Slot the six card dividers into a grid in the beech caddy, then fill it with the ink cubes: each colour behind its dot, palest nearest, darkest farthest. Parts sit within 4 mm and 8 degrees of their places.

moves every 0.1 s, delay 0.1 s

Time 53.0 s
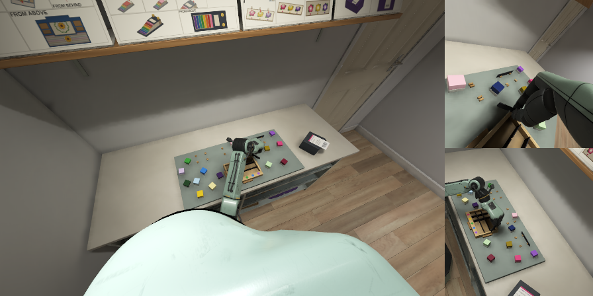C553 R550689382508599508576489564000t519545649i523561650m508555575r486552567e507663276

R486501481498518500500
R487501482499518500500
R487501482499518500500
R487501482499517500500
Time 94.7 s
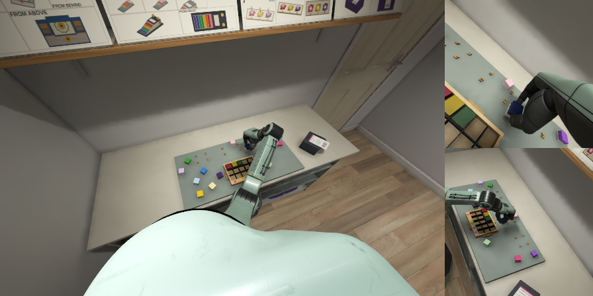C553 R545684391501600501455499590013t520533648i521579650m509552580r487549571e526650294

R490504460499509500500
R492506468499508500500
R495510482m500502499r500501498
R498511493
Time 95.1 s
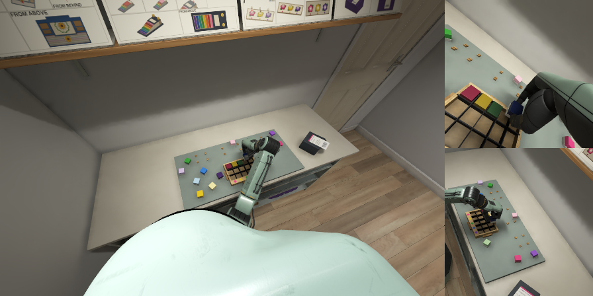C553 R541686376501600501467499594013t520533648i521579650m509552577r487550569e518660279

R500507498
hold
hold
hold
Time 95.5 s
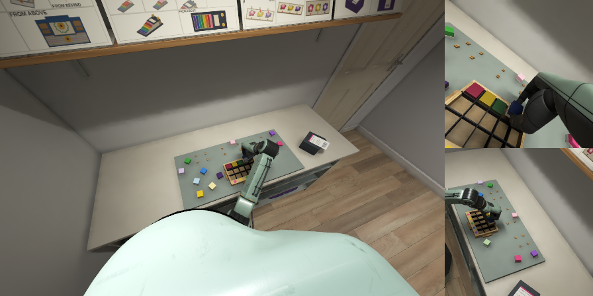C553 R541688374501600501467500594014t520533648i521579650m509554576r487551567e517661276

R500500500500501500500
R500502500499502500500
R500504499499502500500
R500505499
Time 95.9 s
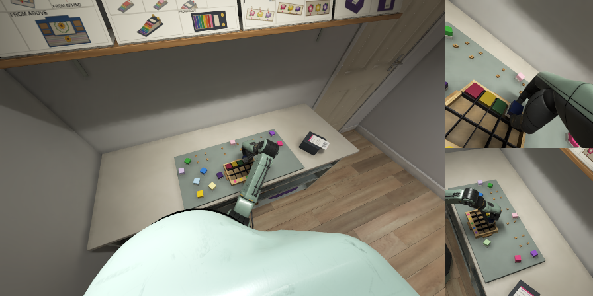C553 R541689374501600500468501595014t520533648i521579650m509554576r487551567e517661276

R500505499
R500505500
R500505500
R500505500
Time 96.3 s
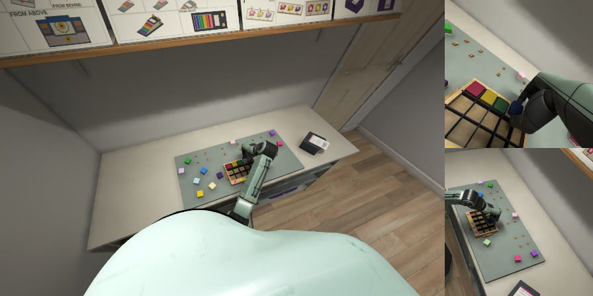C553 R541691374501600499469501595014t520533648i521579650m509554576r487551567e517662276

R500505500
R500505500
R500505500t501506499i501493499
R500505500t500501500i500499500
